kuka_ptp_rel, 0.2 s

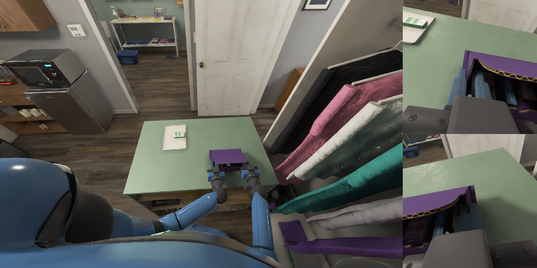R joints 1 -12 97 47 -21 -50, 556 -168 982, 91 24 -32, 25 -97 0, 2. L joints -48 -2 87 -71 -63 86, 506 18 980, 92 24 -32, 25 -97 0, 16. Torso joints 817. Base. Camera 105 15 1738, 63 13 -77, 20 -98 0

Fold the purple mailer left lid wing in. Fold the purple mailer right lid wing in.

R: PTP_REL {A1 -0.03, A2 -0.01, A3 0.01, A4 -0.05, A5 0.02, A6 0.05}
R: GRIP(0.2)
L: PTP_REL {A1 -0.33, A2 -0.36, A3 0.67, A4 0.12, A5 -0.41, A6 -0.20}
